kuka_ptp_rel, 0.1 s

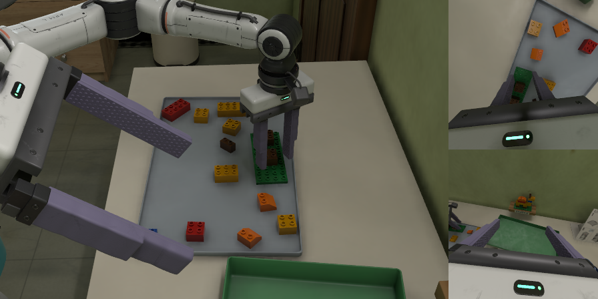R joints 135 35 -83 116 -92 88 -106, 458 -74 440, 77 14 -62, 17 -98 0, 128. L joints 87 56 -87 74 88 -90 -36, 531 415 70, 0 0 -100, -81 -59 0, 50. Torso joints 296. Base. Camera 551 -408 774, -11 76 -64, 99 12 -3

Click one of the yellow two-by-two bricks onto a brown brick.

R: PTP_REL {A1 0.01, A2 0.01, A3 0.00, A4 0.08, A5 -0.01, A6 0.00, A7 0.07}
L: PTP_REL {A1 -0.23, A2 -1.53, A3 0.39, A4 0.30, A5 -0.30, A6 -0.22, A7 9.25}
